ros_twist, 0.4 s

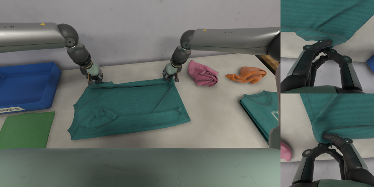R 624 -192 60, 21 3 -98, -14 99 0, 0, tips 0 0 142, 23 -1 143, 0 16 149, -23 -4 142. L 568 263 109, 20 3 -98, -14 99 0, 0, tips 0 1 142, 23 3 143, 0 -13 148, -23 7 141. Base. Head 0 58. Camera 125 0 651, 53 0 -85, 0 -100 0

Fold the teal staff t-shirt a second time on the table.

right_twist: {linear: {x: -0.039, y: -0.007, z: -0.001}, angular: {x: 0.02, y: -0.13, z: 0.00}}
right_gripper: {position: 0.000}
right_thumb: {thumb_x: 0.000, thumb_y: 0.000, thumb_z: 0.000}
right_index: {index_x: 0.000, index_y: 0.000, index_z: 0.000}
right_middle: {middle_x: 0.000, middle_y: 0.000, middle_z: 0.000}
right_ring: {ring_x: 0.000, ring_y: 0.000, ring_z: 0.000}
left_twist: {linear: {x: -0.089, y: -0.013, z: -0.009}, angular: {x: 0.01, y: -0.09, z: 0.00}}
left_gripper: {position: 0.000}
left_thumb: {thumb_x: 0.000, thumb_y: 0.000, thumb_z: 0.000}
left_index: {index_x: 0.000, index_y: 0.000, index_z: 0.000}
left_middle: {middle_x: 0.000, middle_y: 0.000, middle_z: 0.000}
left_ring: {ring_x: 0.000, ring_y: 0.000, ring_z: 0.000}
cmd_vel: {linear: {x: 0.000, y: 0.000}, angular: {z: 0.000}}
head: {pan: 0.00, tilt: 0.00}
